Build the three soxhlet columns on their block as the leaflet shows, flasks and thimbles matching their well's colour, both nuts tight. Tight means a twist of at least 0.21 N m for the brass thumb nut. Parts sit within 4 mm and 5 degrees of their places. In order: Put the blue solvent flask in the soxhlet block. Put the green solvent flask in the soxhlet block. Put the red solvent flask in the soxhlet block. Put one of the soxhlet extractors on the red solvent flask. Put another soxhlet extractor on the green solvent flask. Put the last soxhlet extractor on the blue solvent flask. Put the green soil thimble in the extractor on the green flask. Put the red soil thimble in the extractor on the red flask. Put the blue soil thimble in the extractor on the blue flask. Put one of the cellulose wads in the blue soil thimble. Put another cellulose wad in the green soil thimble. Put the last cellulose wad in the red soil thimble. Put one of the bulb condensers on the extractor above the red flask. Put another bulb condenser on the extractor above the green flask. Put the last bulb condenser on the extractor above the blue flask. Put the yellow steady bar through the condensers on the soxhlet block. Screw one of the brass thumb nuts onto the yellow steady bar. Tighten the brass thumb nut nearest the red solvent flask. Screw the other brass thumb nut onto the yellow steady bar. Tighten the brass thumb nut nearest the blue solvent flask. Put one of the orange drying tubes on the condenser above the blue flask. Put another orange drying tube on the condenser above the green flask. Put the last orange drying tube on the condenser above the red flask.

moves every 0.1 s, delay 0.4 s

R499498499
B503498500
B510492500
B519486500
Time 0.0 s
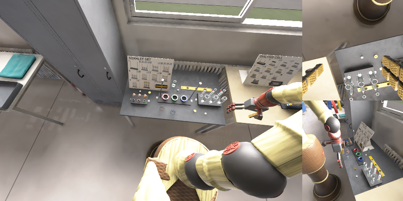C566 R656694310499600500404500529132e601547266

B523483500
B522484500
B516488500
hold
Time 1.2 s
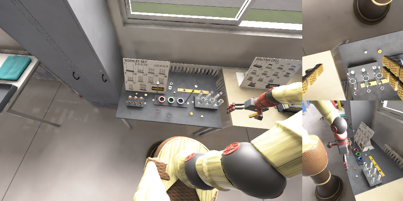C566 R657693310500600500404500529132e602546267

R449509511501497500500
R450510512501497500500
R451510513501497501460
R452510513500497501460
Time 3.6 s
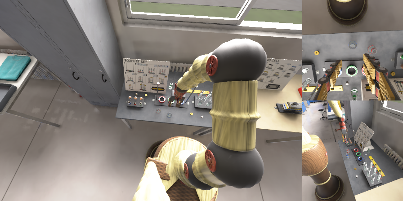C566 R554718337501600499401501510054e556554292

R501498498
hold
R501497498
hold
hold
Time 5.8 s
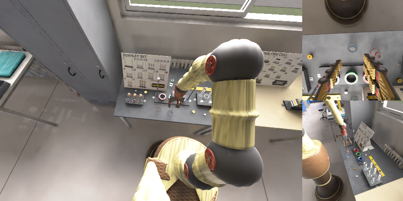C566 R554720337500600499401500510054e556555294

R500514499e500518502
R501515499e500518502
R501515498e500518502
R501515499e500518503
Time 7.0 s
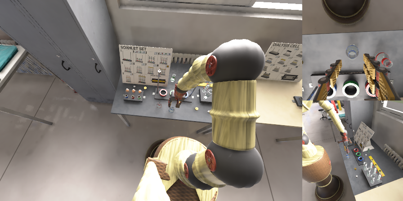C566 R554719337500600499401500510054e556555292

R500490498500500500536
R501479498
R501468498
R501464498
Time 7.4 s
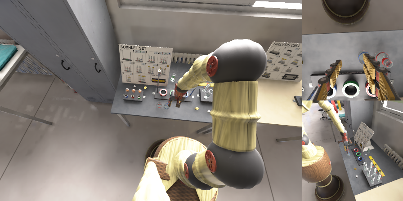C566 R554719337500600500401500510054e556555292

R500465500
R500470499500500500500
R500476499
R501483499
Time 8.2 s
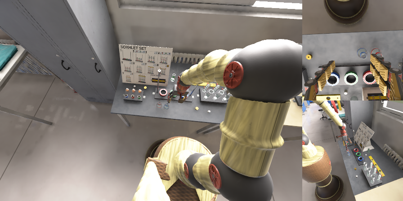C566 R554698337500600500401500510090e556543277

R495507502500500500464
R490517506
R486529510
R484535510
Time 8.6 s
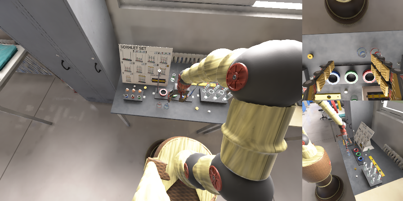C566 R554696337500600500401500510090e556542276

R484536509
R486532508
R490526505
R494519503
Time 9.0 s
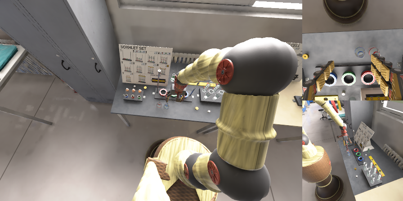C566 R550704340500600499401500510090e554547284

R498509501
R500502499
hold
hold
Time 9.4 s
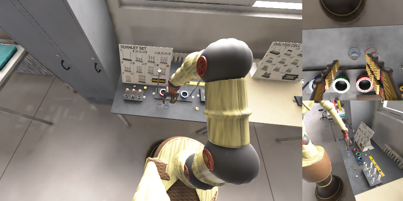C566 R544718344501600499401501510063e550556295

R500507499500499500486
R500516499
R500522499
R500521500
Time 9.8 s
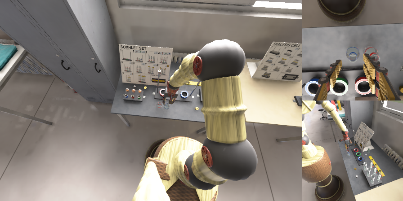C566 R543721344500600500401500510054e550558297

R501517498
R501512498
R501505499
hold
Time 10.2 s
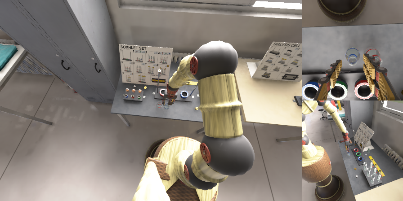C566 R543728344500600499400500509051e549563301

hold
R500498499500500500479
hold
hold
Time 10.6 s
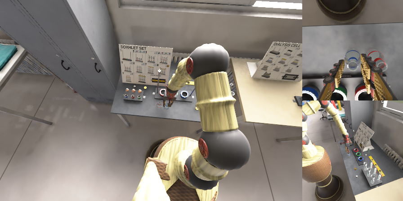C566 R543734344500600499400500509040e549567305

hold
hold
hold
hold
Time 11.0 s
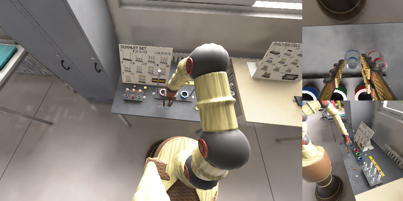C566 R543734344500600499400500509040e548567305

hold
R501498498501500500495
hold
hold
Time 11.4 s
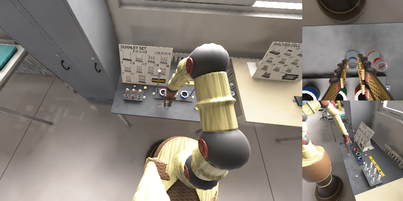C566 R543734344500600499400500509023e548567305

hold
hold
hold
hold
R504487502
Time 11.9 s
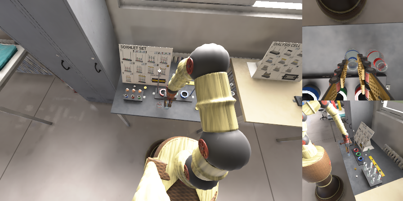C566 R543734344500600500400500509023e548567304

R509475506
R520469515
R531471522
R537474528499501500500
R539477529
R540481530
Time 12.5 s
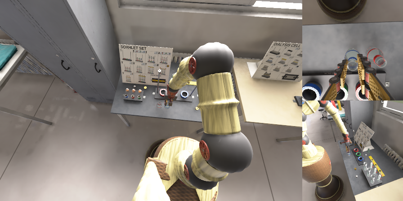C566 R545729345500600500400500509023e550564302

R541485530
R541488531
R540492529
R535503522
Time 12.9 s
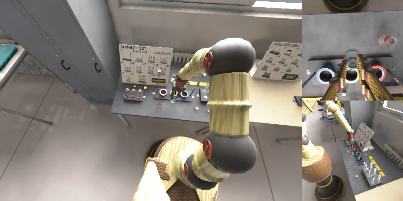C566 R559718357499600499401499510023e559560301

R529513514
R521517505
R514514500
R507507497
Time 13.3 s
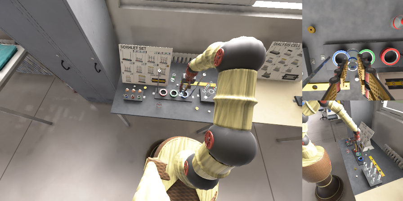C566 R576714370499600499401499510023e568562305

hold
hold
hold
hold
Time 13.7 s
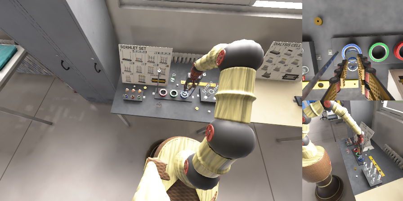C566 R585720374500600499401500510023e573569309

R501499499
R501500499
R501502499
R500504499
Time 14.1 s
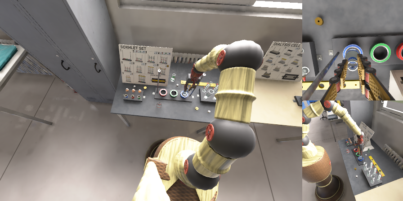C566 R586721374500600499401500510023e573569309

R500504499
R500503499
R501503499
R501504498
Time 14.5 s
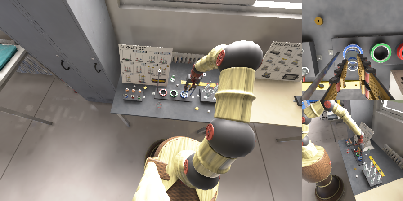C566 R586722374500600499401500510023e574569310

R501504499
R500503499
R500503499
R501503499
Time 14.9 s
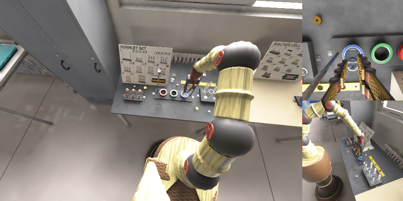C566 R586724374500600499401500510023e574571311

R501503499
R501503499
R500503499
R500503498
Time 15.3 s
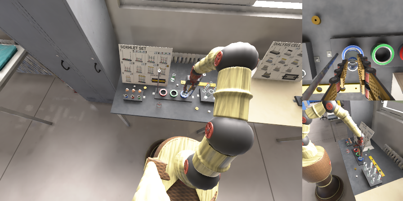C566 R586726374500600499401500510023e574572312

R500504498
R501504498
R501503499
R500498499
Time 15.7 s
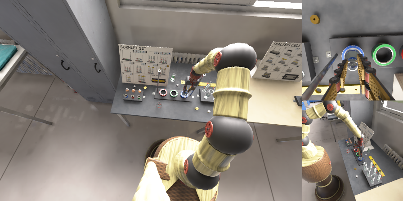C566 R586728374500600499401500510023e574574313

hold
hold
R501498498
hold
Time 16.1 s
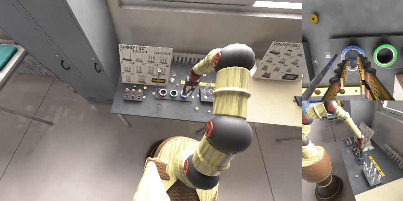C566 R586730374500600500400500510023e574575314

hold
R501498499500500500515
R501498499500500500511
hold
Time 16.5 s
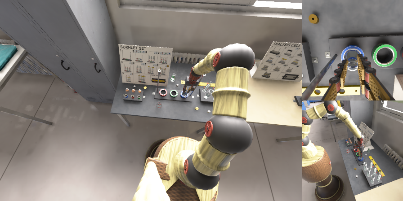C566 R586730374500600499401500510023e574575313

hold
hold
R500499499
hold
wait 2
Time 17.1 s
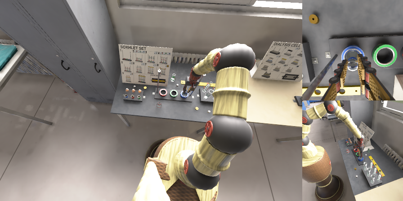C566 R586730374500600499401500510026e574575313

hold
R500487499
R498476500
R489471506501501500500
R481474513500506501520
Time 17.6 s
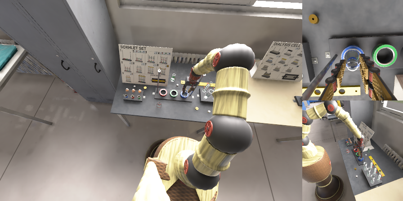C566 R586730374500600499401500510034e574575314

R479481524500521501500
R482489534500535500500
R484495538500542500500
R485495540500543501500
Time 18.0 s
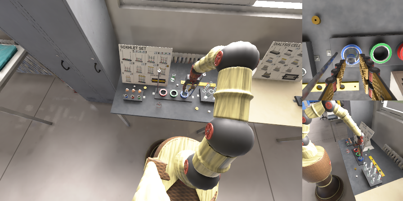C566 R584723375500600500401500511034e572570311

R485494538500543501500
R485494538501543500500
R485494538501544500500
R485495538501543501500
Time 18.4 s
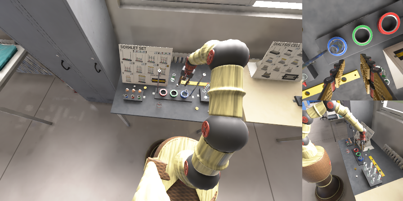C566 R576717389500600500415501552042e568573315

R486499536501538501500
R488503531501532500500
R492510521501519500500
R495514511
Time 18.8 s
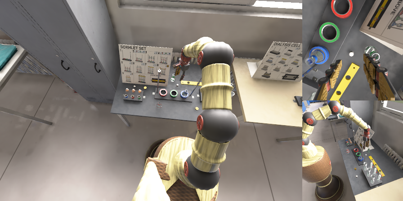C566 R569716406500600499464501593054e564581323

R499510502
hold
R501498498501500500500
hold
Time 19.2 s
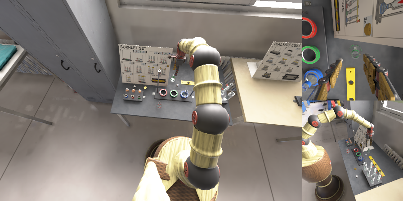C566 R564718419500600499509501600054e561592329

hold
R501507500500500500486
R501516500
R501523499
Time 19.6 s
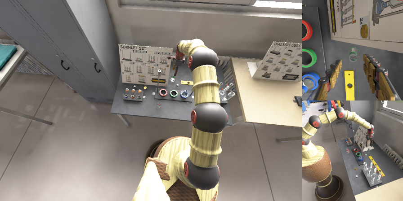C566 R563721420500600500510500600054e561594331

R500521499
R500517498
R500511498
R501505498
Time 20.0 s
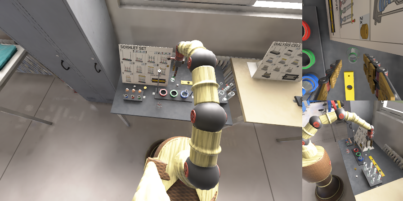C566 R563725421500600499510501600054e561598332

R501501499
hold
R500498499501500500479
hold
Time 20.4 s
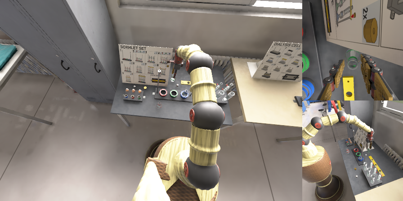C566 R563733420500600499510501600040e561603333

hold
hold
hold
hold
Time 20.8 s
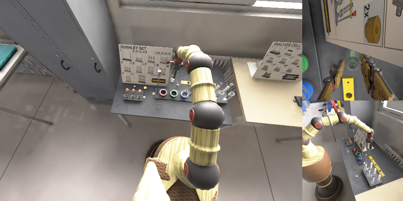C566 R563734421500600500510500600040e561603334

hold
hold
R501498498500500500495
hold
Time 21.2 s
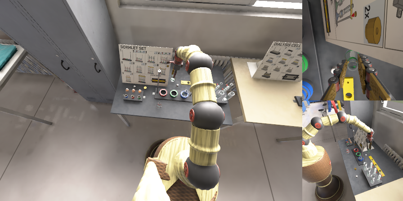C566 R563734421500600500510500600024e561603334

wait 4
R500487495
R500477490500497500500
R500472481500483500500
R500476471499467500500
R499480466499460500500
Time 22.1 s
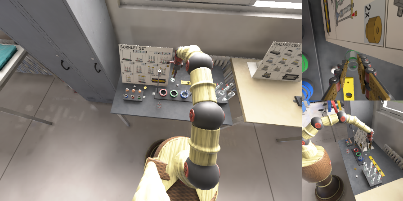C566 R563734420500600500510500600024e561603333

R499482465499459500500
R499484464499459500500
R500485464499460500500
R500485463499460500500
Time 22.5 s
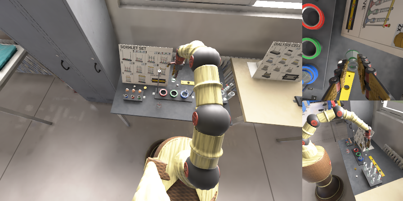C566 R563724411500600501477499597024e561591328

R499486462499459500500
R499488463500459500500
R499491464499462500500
R500500469499475500500
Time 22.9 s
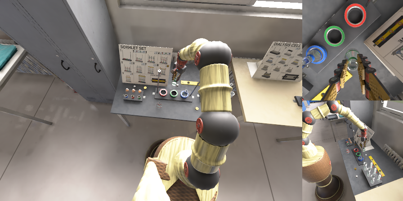C566 R562718396500600500426500567024e561578319

R500510477499488500500
R500516486499496500500
R500514495
R501508498
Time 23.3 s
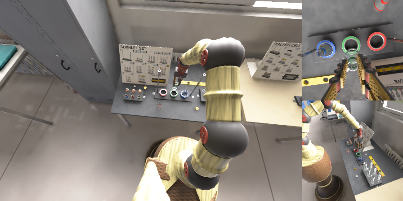C566 R562714382499600500401499516024e560567310

hold
hold
hold
hold
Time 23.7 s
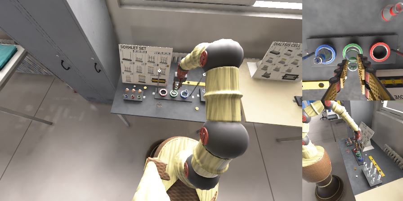C566 R561720377500600499400500510024e560568310

hold
hold
R500499499
R500501499
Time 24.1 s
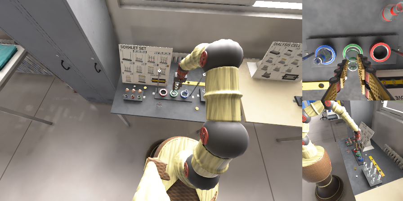C566 R562720377500600500401500510024e560569311

R500503499
R501504499
R501504499
R501503499501499500500
R500503498
R500503498
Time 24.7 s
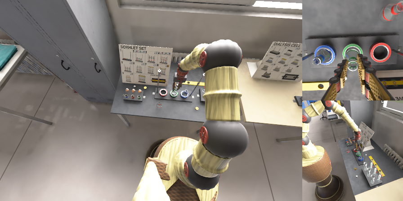C566 R561722377500600499401500510024e560570311

R501503499
R501503500
R501504499
R500504499
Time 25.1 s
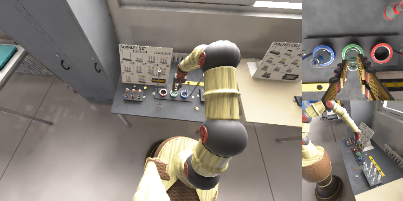C566 R561724377500600500400500509024e560571312

R500503499
R501502499
R501503499
R501503499
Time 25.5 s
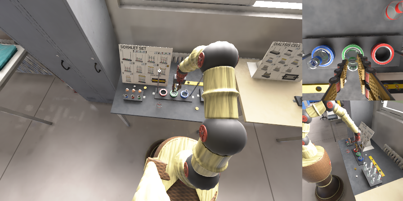C566 R561726377500600500400500509024e560573313

R501503499
R500503499
R500502499
R501498499
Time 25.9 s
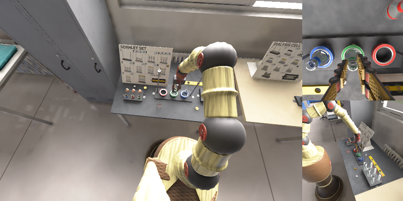C566 R562729377500600500400500509024e561574314

R501498499
hold
hold
hold
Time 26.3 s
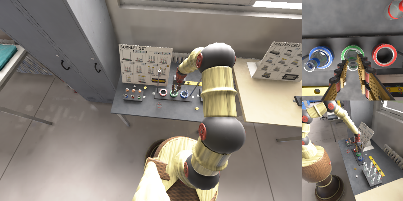C566 R561730377500600500400500509024e560575315

hold
R500498499500500500515
R500498499500500500510
hold
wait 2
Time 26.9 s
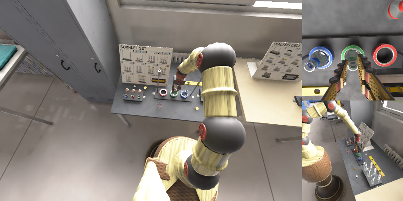C566 R562730377500600500400500509024e561575315

hold
hold
hold
R500487498
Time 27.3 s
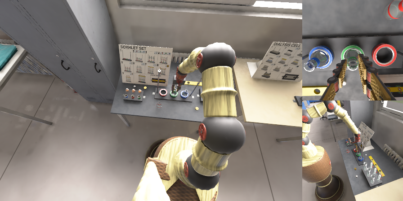C566 R561730377500600500400500509032e560575315

R498476496
R491472491
R482476483500500500520
R473483476
R467490471
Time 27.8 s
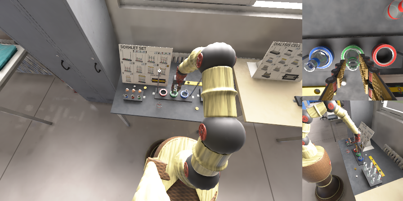C566 R561728376500600500400500509034e560574314

R464494468499501500500
R463494468
R463493468
R465494468
